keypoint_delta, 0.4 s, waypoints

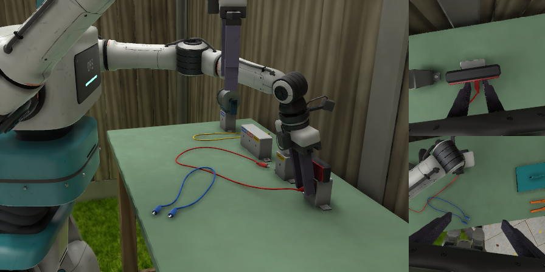R 51 169 862, 0 100 0, 1 0 -100, 128. L 254 461 975, 23 97 7, 31 0 -95, 31. Base. Camera 1350, 0 32 95, 100 -1 0

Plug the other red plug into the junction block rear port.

L494478500499500498500500499 B500500500
